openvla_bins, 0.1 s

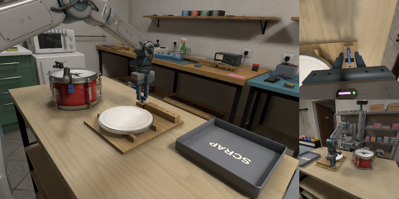R -35 -15 888, -5 93 37, 69 -23 68, 36. Base. Camera 381, 6 -93 -37

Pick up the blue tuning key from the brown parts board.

128 128 128 128 128 128 84 128 128 128
